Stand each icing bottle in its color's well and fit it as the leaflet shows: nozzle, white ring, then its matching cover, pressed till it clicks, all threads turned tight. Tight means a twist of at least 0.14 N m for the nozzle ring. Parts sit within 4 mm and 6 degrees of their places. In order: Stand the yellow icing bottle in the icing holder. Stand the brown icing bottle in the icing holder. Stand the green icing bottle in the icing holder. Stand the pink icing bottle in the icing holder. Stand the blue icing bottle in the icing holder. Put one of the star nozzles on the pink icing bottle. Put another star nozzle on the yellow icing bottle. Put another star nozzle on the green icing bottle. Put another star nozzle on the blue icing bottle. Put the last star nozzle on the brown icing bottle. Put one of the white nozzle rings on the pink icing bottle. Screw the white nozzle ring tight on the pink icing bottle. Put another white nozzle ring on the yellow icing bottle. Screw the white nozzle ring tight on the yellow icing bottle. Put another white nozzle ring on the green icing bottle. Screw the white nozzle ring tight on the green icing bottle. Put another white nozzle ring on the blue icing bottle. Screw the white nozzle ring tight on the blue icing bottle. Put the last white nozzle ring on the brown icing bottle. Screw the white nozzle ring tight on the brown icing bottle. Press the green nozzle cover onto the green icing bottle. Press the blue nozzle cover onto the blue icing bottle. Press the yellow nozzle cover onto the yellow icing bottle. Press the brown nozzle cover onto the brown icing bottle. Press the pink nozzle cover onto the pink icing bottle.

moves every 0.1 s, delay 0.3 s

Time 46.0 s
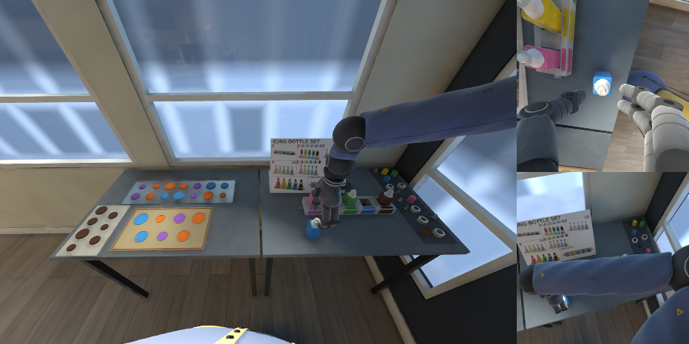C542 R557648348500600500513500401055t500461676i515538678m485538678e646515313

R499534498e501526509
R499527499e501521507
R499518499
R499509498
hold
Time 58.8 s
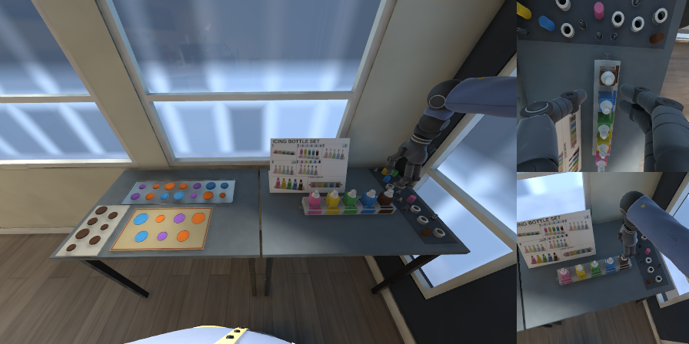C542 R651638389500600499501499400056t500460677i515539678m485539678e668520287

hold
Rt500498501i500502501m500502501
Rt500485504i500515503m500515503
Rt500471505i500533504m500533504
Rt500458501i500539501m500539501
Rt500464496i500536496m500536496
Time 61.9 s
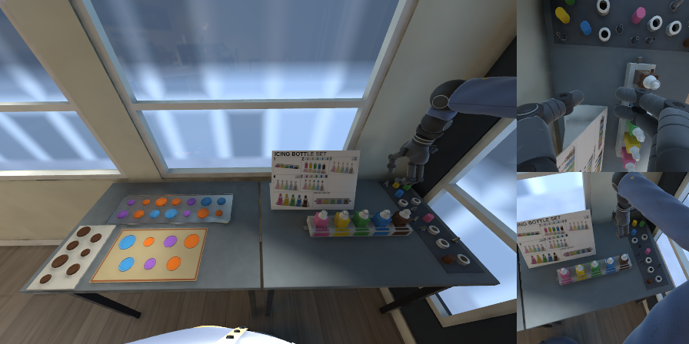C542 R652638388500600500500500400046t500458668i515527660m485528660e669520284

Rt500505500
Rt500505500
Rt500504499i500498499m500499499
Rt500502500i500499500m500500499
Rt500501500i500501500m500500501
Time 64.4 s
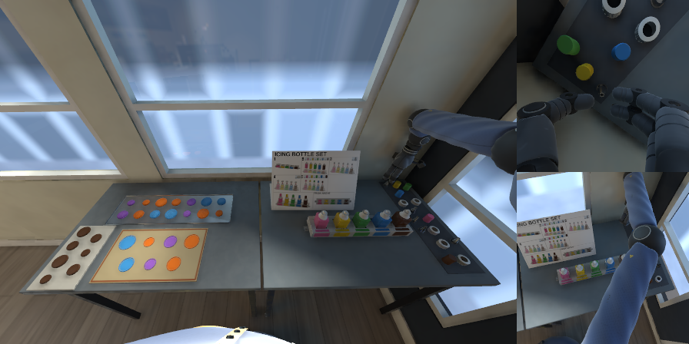C542 R684674423500600499419499441025t500475659i515523660m485523660e644559324

R498507499500504500500
R498517500500507500500
R498522499500505500500
R499520498
R499515497
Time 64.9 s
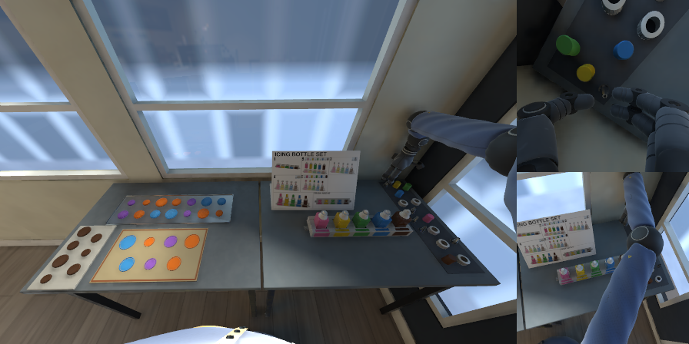C542 R684677424500600500416500446025t500475659i515523660m485523660e642563326

R498510497
R498505498
R498503498
hold
hold
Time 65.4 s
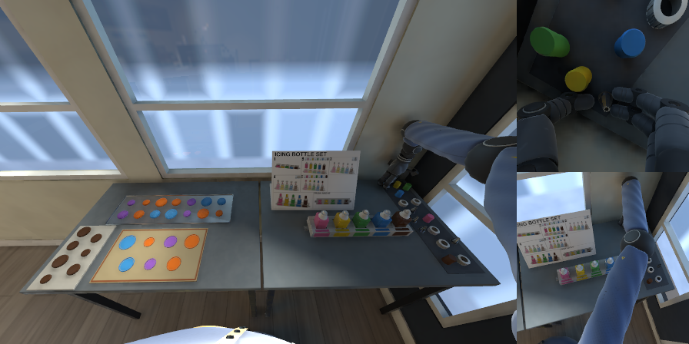C542 R684687424500600500415500448025t500475659i515523660m485523660e640568327

Rt500505500i500495500m500495500
hold
R497502497
Rt500503500i500495500m500495500
hold
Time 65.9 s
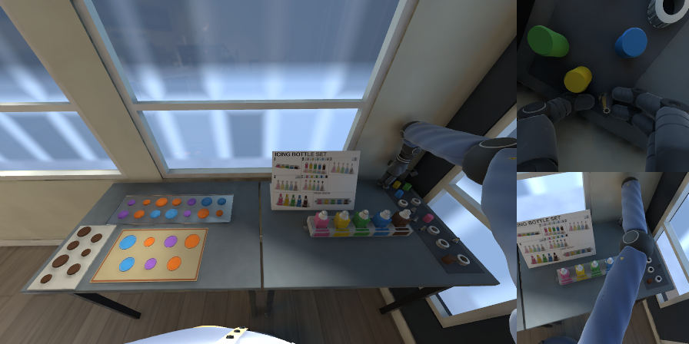C542 R685687424500600500415500448021t500477658i515521660m485521660e640569327

Rt500503500i500496500m500496500
Rt500499501i500500501m500496501
Rt500499500i500499500m500499500
Rt500501499i500499499
hold
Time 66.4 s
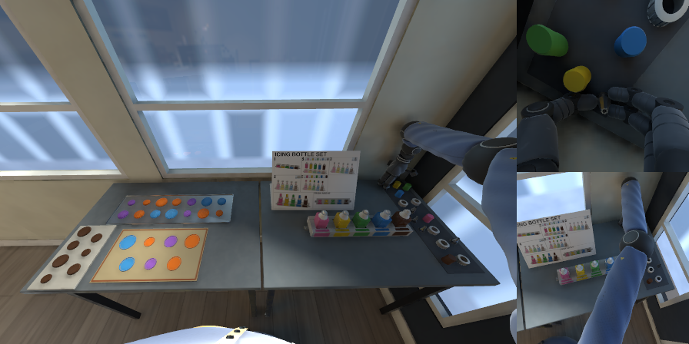C542 R685687424500600500415500448014t500480658i515517660m485517660e640569327

R499498498t500502500i500498500m500498500
R499491498m500498500
R495482495e504489497
R488472491t500502499e514476489
R479470484e523478481
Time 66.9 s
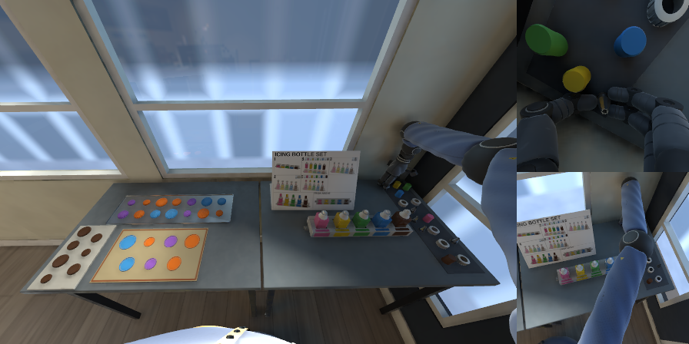C542 R684687424500600500415500448013t500480658i515517660m485516660e640568327

R467474478i500498499m500498499e527483474
R460479475
R457481474499500500500t500502500
R455481474
R454484473
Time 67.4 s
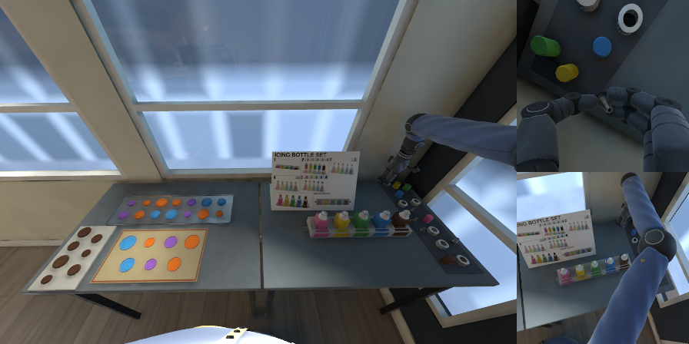C542 R676675418500600501415501448011t500481658i515515660m485515660e653556315

R455484473t500502499i500498500e510488486
R455485472m500498500e508488488
R454485473e506489490
R454486472t500503499e502483494
R455486472e500482496
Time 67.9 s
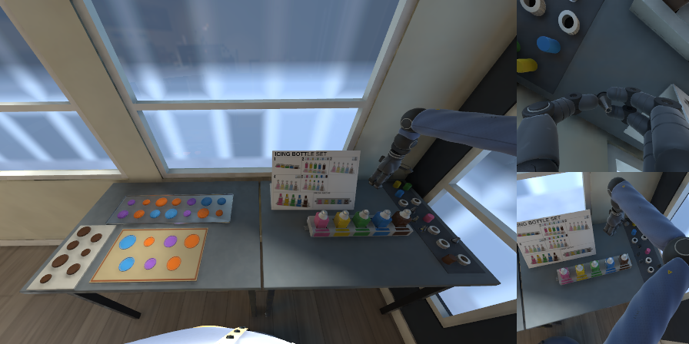C542 R651666405501600501415501448011t500482658i515515660m485515659e664547301

R454487473e501490496
R453488473e500496499
R454488473e499494500
R454489473e494482503
R453489472e492481505
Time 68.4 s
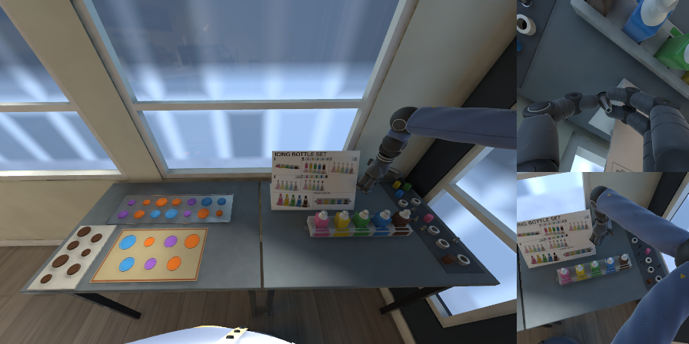C542 R624658389501600501414501448010t500482659i515515660m485514660e667537296

R452488472e493489506
R453490472e494496507
R454491473e493498509
R453492473e491496511
R453494473
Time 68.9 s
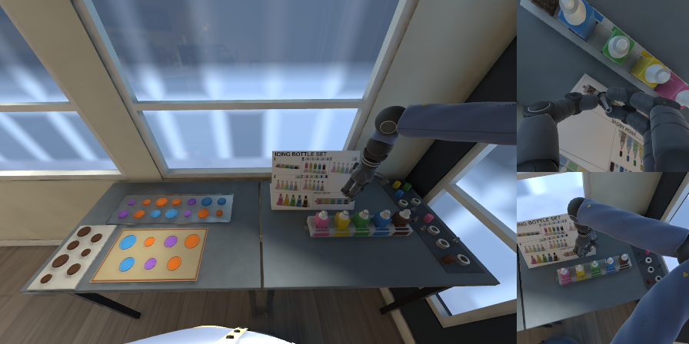C542 R602653376501600501414501448010t500482659i515515660m485514660e665530297

R455495475
R461497478
R471501482
R480503488
R489504494
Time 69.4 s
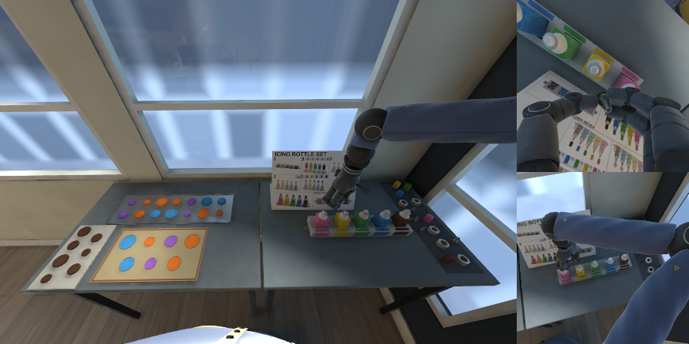C542 R575649360501600500414501448010t500482659i515515660m485514660e658527305

R496502498
R498500499
hold
hold
hold
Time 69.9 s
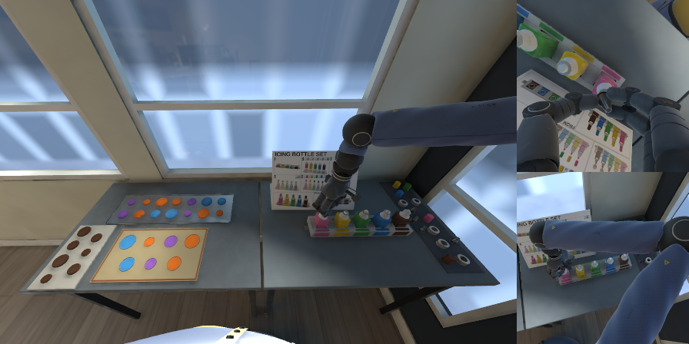C542 R568651356500600500414500448010t500482659i515515660m485514660e656528308

R499501500498500505500
R498503501495500510500
R498503500493500511500e516514486
R497503500493500511500
R498505501496500507500
